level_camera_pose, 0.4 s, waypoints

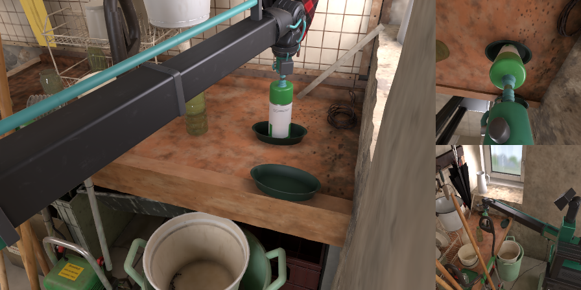R 150 439 868, 0 99 10, 100 -1 7, 0. Camera 1364, -3 59 81, 100 6 0
R538610467500599510600499507000

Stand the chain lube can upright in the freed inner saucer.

R537610467500600509600499507040
